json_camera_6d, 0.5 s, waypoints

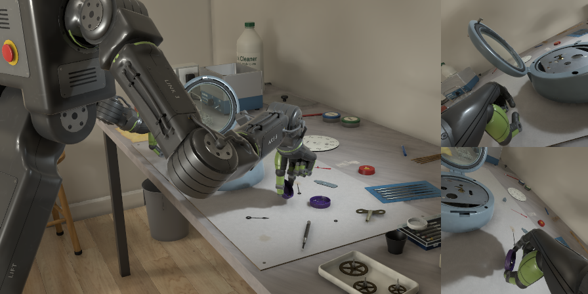R 152 89 1274, -7 92 39, 51 -30 80, 27, tips 14 17 124, 15 73 125, 6 45 63, -10 43 56, -22 42 51. L -132 20 1565, 40 87 29, -78 49 -39, 3, tips 17 -34 107, 18 -60 107, 6 -43 74, -10 -40 66, -21 -39 59. Base. Camera 554, -4 -94 -33
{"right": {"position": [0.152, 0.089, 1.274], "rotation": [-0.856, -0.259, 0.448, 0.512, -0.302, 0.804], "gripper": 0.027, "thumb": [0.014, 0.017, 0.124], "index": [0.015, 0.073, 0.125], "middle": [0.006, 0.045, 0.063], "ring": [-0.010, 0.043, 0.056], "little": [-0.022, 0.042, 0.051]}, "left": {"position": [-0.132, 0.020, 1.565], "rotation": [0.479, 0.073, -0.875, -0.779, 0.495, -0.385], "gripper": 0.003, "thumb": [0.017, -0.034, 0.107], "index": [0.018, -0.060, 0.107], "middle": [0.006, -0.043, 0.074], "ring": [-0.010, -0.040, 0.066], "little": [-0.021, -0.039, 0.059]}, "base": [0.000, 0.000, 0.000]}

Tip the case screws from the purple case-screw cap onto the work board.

{"right": {"position": [0.164, 0.099, 1.272], "rotation": [-0.672, -0.528, 0.519, 0.709, -0.254, 0.658], "gripper": 0.012, "thumb": [0.014, 0.028, 0.122], "index": [0.015, 0.062, 0.124], "middle": [0.006, 0.045, 0.063], "ring": [-0.011, 0.043, 0.056], "little": [-0.022, 0.042, 0.050]}, "left": {"position": [-0.132, 0.020, 1.566], "rotation": [0.481, 0.070, -0.874, -0.779, 0.491, -0.390], "gripper": 0.003, "thumb": [0.017, -0.034, 0.107], "index": [0.018, -0.060, 0.107], "middle": [0.006, -0.043, 0.074], "ring": [-0.010, -0.040, 0.065], "little": [-0.021, -0.039, 0.059]}, "base": [0.000, 0.000, 0.000]}
